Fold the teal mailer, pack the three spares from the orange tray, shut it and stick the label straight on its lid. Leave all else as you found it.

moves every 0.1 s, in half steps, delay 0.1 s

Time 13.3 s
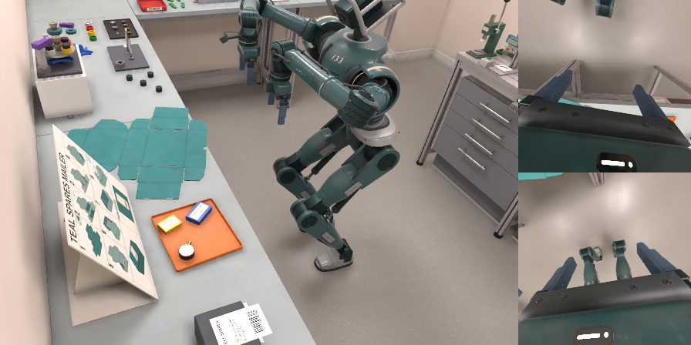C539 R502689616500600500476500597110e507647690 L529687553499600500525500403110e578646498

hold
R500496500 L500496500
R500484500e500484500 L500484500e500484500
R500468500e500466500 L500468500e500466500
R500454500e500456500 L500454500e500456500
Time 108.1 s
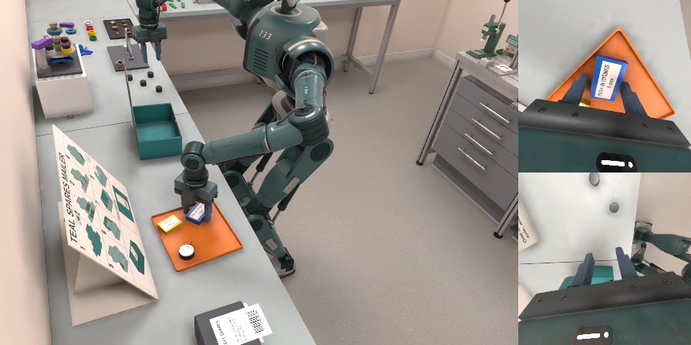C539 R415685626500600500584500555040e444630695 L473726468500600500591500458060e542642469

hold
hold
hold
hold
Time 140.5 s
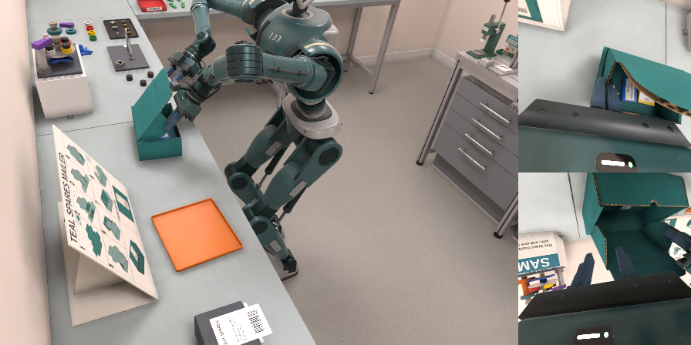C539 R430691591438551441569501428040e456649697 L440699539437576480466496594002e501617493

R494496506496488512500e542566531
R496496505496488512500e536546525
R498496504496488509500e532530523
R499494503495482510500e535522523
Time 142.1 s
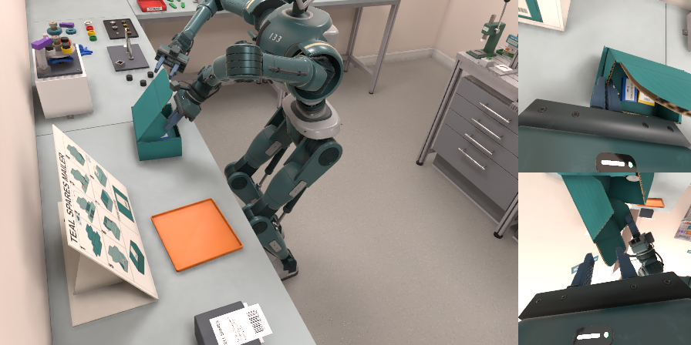C539 R430680593490508401590542494040e467649709 L440699539437575480466496594002e501617493

R506484494490458527500e458470462
R504482495489458528500e459480459
R505484497489458528500e459486455
R509488480490468522500e461484451
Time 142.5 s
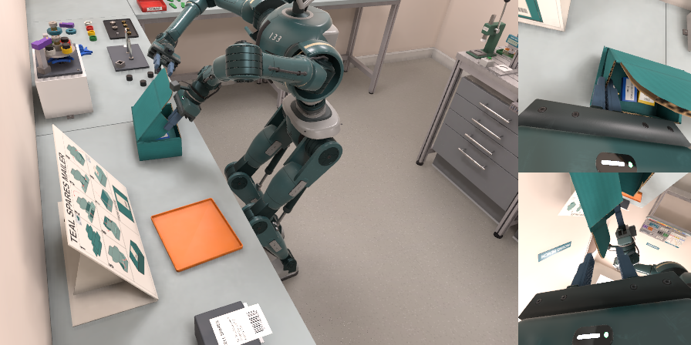C539 R431676592517501401580558515040e461645703 L440699539437576481466496594002e501616493

R518494452495484510500e465488453
R523498433499496503490
R522500428
R518500445500502500461e480498467
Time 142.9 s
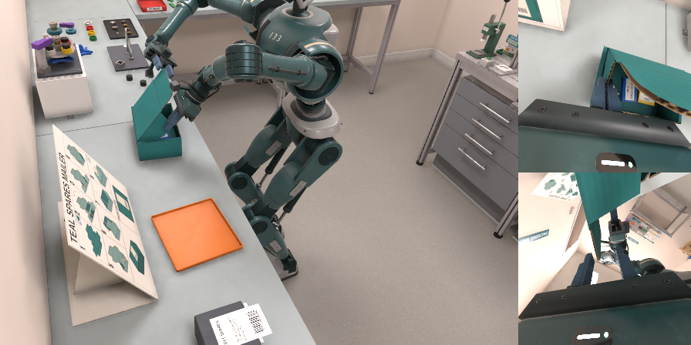C539 R434675583532500405570567523039e453643693 L440699539437575480466496594002e500616493

R510500473
hold
hold
R500504500
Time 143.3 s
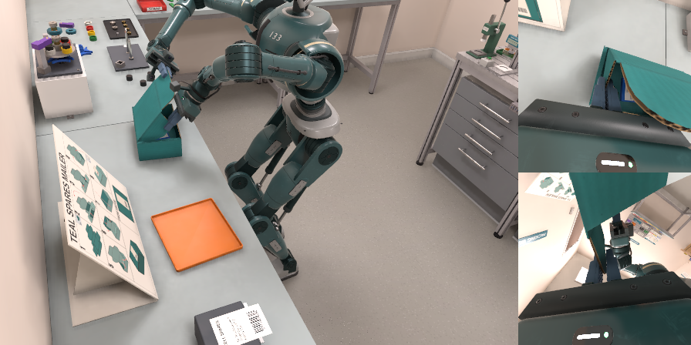C539 R437674576531500405570567523005e451643689 L440699539437575481466496594002e500616493

hold
hold
hold
L496504498501498495520
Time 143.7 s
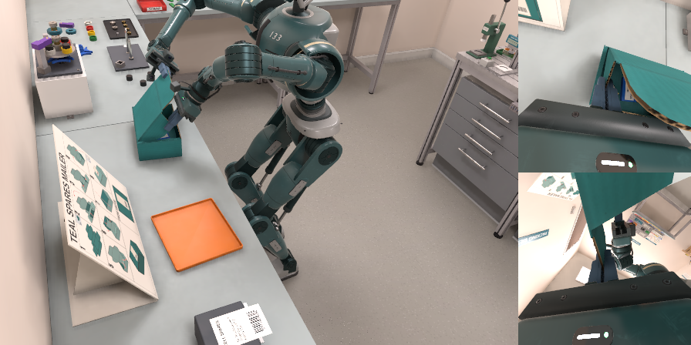C539 R437674576530499405570568521002e451643689 L441700539437575481466496594002e500617493

hold
R500504500
hold
hold
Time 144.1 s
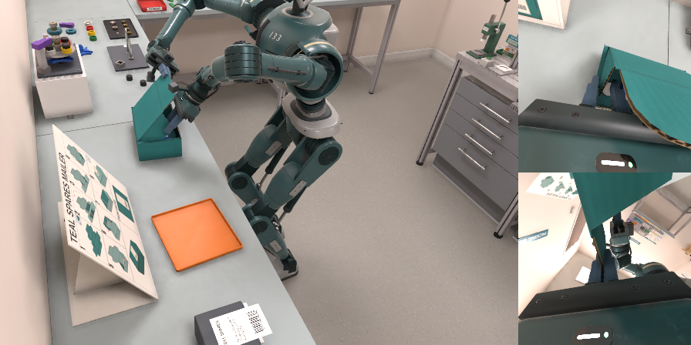C539 R437674576531499405571567522002e451643689 L440700539439577481465496594022e500617493

hold
L511486503500500500508
L530462510
L535460504511502498500
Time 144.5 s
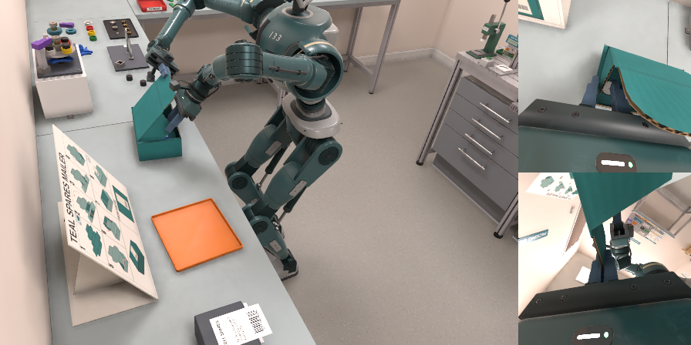C539 R437674576531499405571567522002e451643689 L442698540439577481465496594027e501616493

L527480486530506491500e574514430
L516498472544510488500e598544406
L511502468550510486500e603554412
L510498470551510488500e598560430
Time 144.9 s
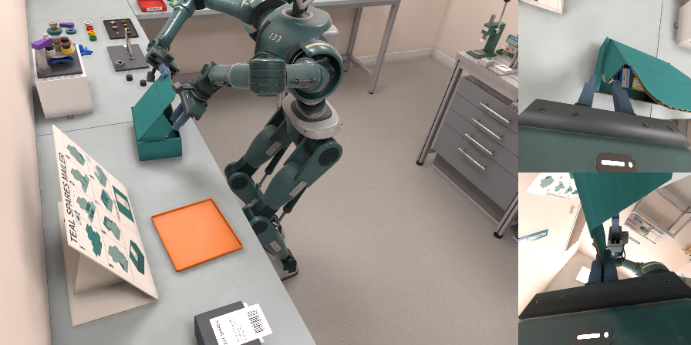C539 R437674576531499405571567522002e451644689 L448694536445583507470472591030e520621476

L513496471549512489500e591556445
R504506500499500510500 L486494469538510489500
R511516503492500530500 L440492471518506491500
R516524507487500545500 L409494473499504487500
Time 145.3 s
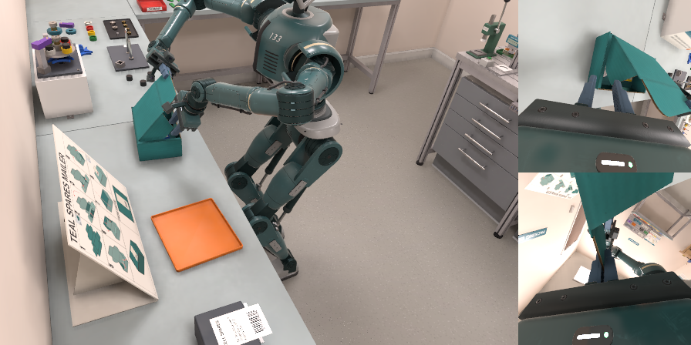C539 R438675576531499405567572521002e451644689 L446692529451581532473451583030e532628469

R516526507486500550500e500500504 L402496473489506478500
R513526506486500550500e498498497 L403496486489508474540
R514524503486500550500e499502498 L406500510491508473540
R512526504484500551500e501510502 L418508538489508474540
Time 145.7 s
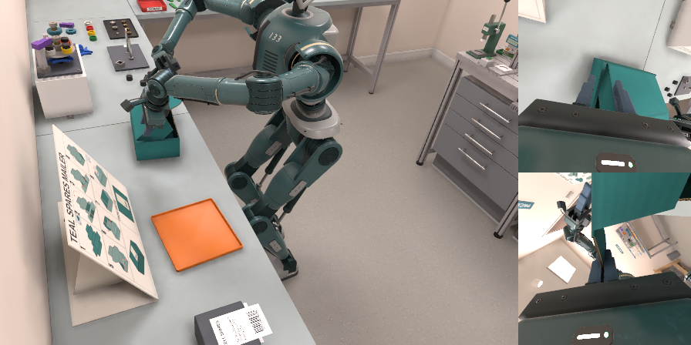C539 R441681577532499405537592512002e451646690 L425691525466589530469460586039e514628478

R509526504484502551500e502512503 L433514564488508472540
R507528503483502550500e500510500 L448520580488506472540
R504526502483500550500 L456524590486506473540
R501524502485500549500 L463532583488506477540
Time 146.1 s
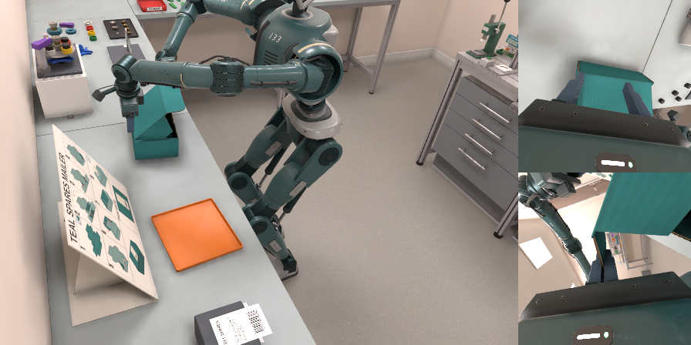C539 R443686578531500405501600500002e451648690 L411695540488596524468473591075e490631500

R500524500485500544500e497510495 L470544570492506484500
R497524499484500543500e496508493 L475558552496504489500
R496522498483500545500e497516490 L485578530
R497520499485500544500e497514490 L493586511497500499500
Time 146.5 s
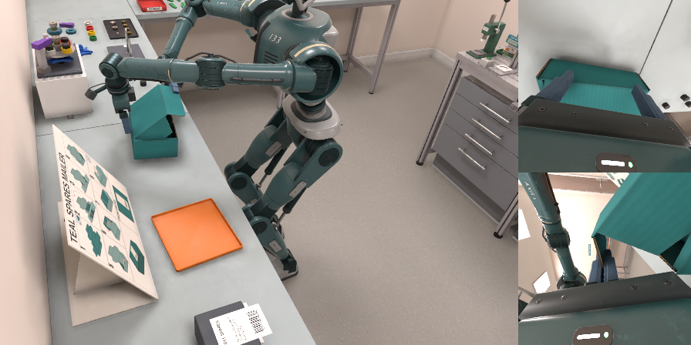C539 R443692578531501405468594490002e451651689 L405706554502598520469482593110e478642526

R499512498490500527500e496504493 L497556499
R499504498 L499520498
hold
hold
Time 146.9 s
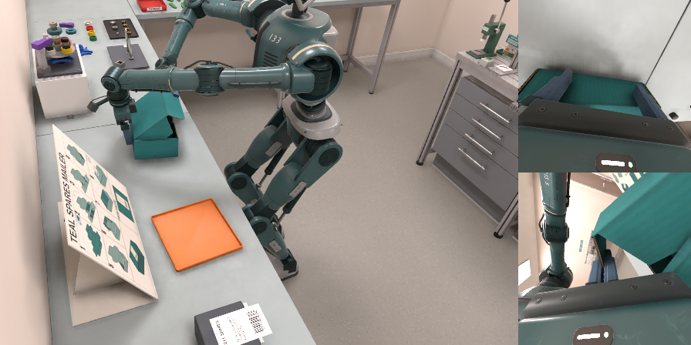C539 R443694578531501405453587486002e450652687 L405716554501598519469483593110e477650531

hold
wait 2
R499500498501500486510 L504500500500502500500
R499502498506500471512 L510500497500504500500
R498506497510500466500
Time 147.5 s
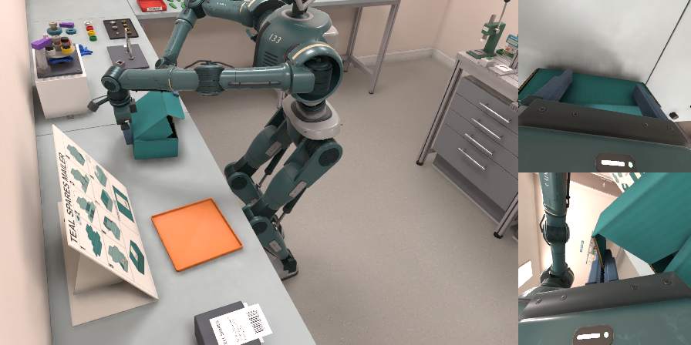C539 R442694578531500405457589486007e450652687 L405716554501598518469483594110e477649530

R498506497512500465508
R496506498512500465500
R499506498512502465508
R499510498512502465500
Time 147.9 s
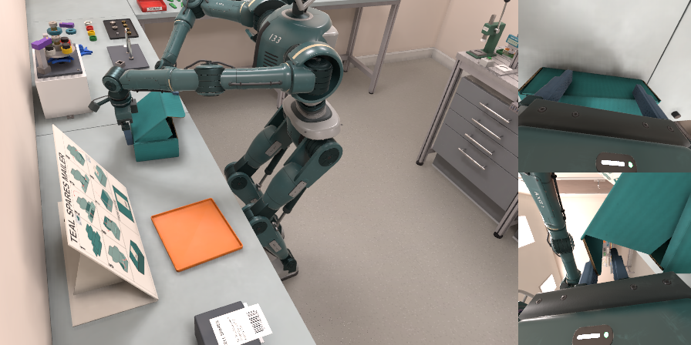C539 R442695577531500405481598494023e449651685 L406715554501598518470483594110e477648528

R501510497511500463507
R501510497511500463500 L503500501
R501508497512500465500
R501506497512500465500
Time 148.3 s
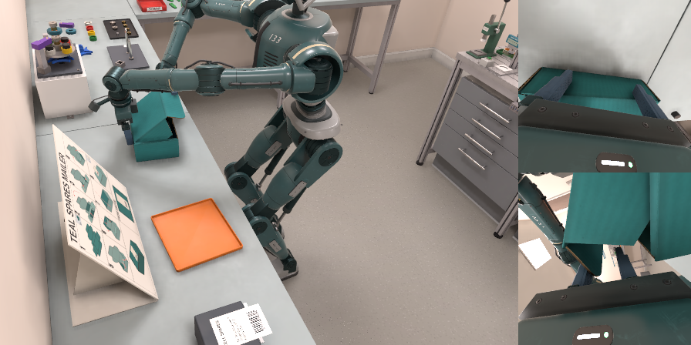C539 R442696577530500405508600502038e448650684 L406715554501598518470483594110e477648528

R499504498512500462500
R498506497512500462500
R497508495512502465500
R494508494512502465500
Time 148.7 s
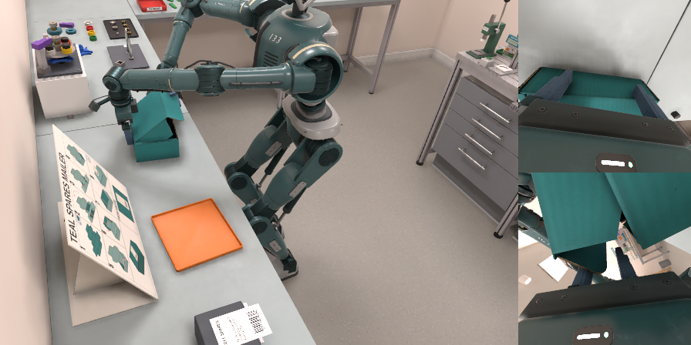C539 R443697576530500405535593510038e447649682 L406715554501598518470483594110e478648528

R492508495511500463500
R492510495512500462500
R493510497513500464500
R493512497512500465500
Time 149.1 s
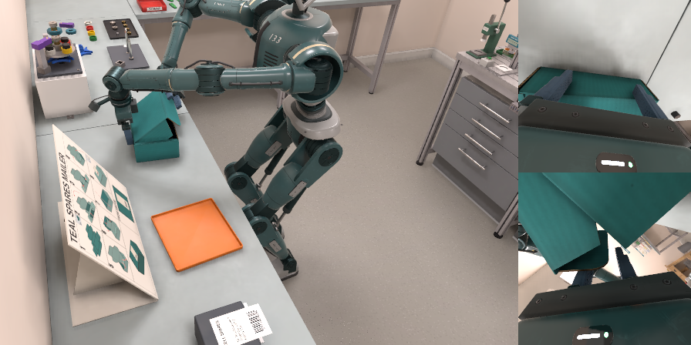C539 R442699576529500404558580517038e446648680 L406715554501598518470483594110e477648528

R492520498511500463503e497508490
R500532500512500462500e498518492
R508536502512500465500
R507526503507500477500
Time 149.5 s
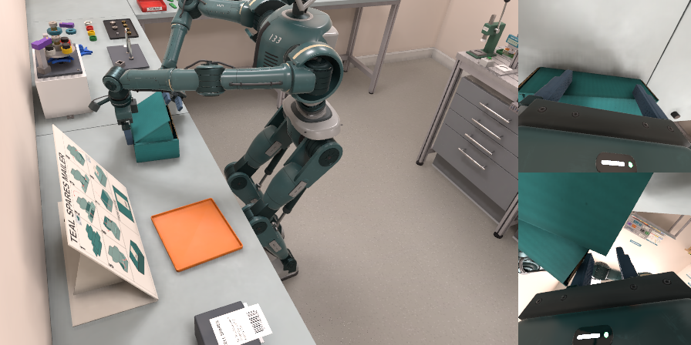C539 R442702576529500404576560523041e446650678 L406715554501598518469483594110e478648528

hold
hold
hold
R505468501503502498489e510484529 L497456499502502499460
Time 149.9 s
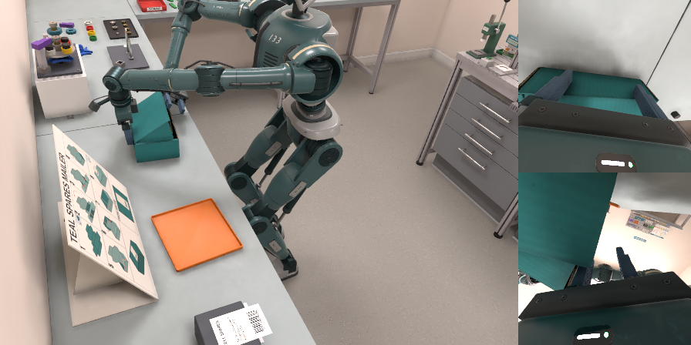C539 R443705576529500404582551525041e445651677 L406715554501598518469483594110e478648528

R508436502507506496500e516464546 L496412498502502499460
R505438501516512488500 L503392489500502500460
R498460497524520481500 L512402481500500500460
R489478490526522477500 L530426468501498502460
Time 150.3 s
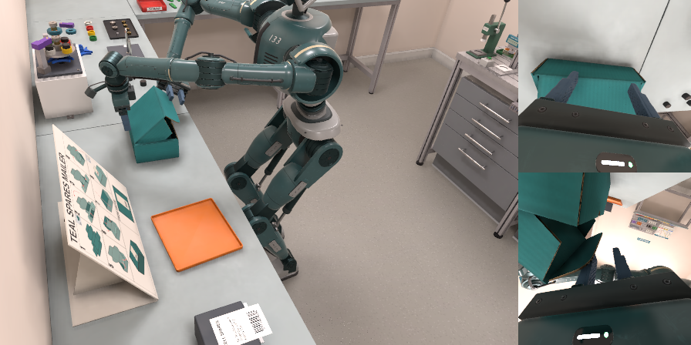C539 R444695576522507403587544523030e449642686 L406698553501598519471482594081e479637524

R484484489524520478500 L548450459505496504460
R481490484525520480500 L561468450510492508462
R477496481525522480500 L569482444514486512500
R472502480527524479500 L575490443516484516500
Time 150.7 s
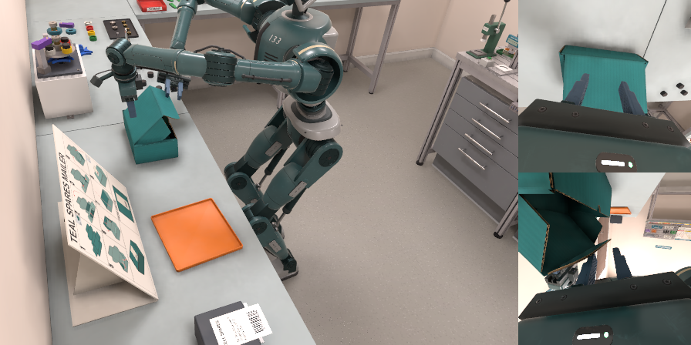C539 R441692574510520403595527516030e450637687 L415688545497598522468478592050e487629507

R469508479529524478500 L579494441519484516500
R470510478529524475500 L581494440519482516500e613496397
R472510480529526475500 L581494437519482516500
R477514486524522481500 L581492440519484516500
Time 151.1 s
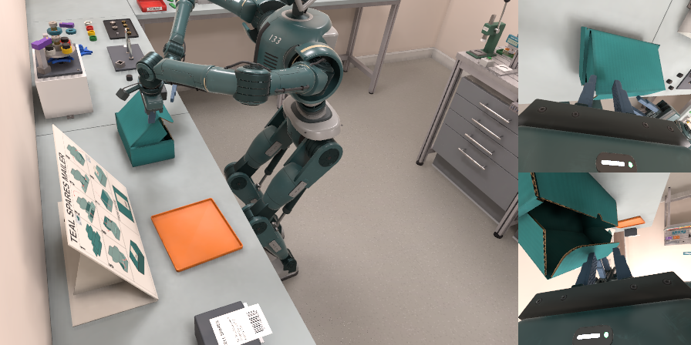C539 R435692569498540408600508502030e449629681 L432686532481593533461462584030e510626482

R494524494513510490500 L578494439518484517500
R508532502 L574492437516482516500
R512534504 L572492433518482515500
R509534504 L570494430519484516500
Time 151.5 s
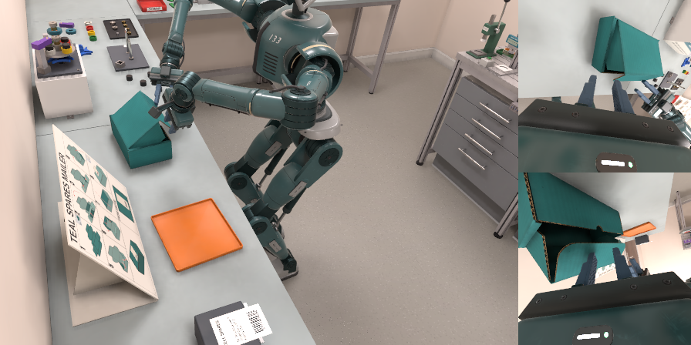C539 R433697568494550414600500493030e448630678 L449684519464584541457446572030e538632467

R507536500 L568494427519484516500
R504536500 L565494421518484517500
R503536501 L561496419518484517500
R500530500 L560496417518484517500
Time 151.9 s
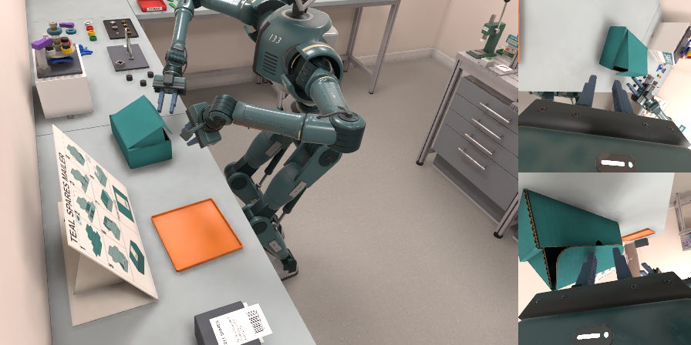C539 R435704568494550414600500493030e447641681 L464682502448572546457431558030e567644465

L557494417519482516500e591548534
R500504500 L557494417519482516500
L557496417518484517500
L559496416516484516500
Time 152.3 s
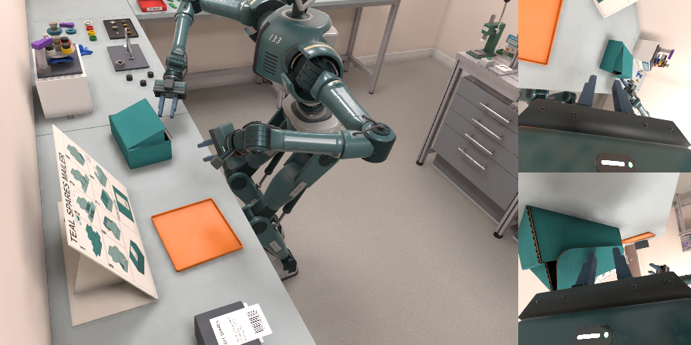C539 R435708568494550414600500493030e447645681 L479681482431555547461417540030e592656475

L559494416518484517500e548538537
L561494415518482517500e536538532
L558494414518482517500e525532527
L560494413518484517500e517528520
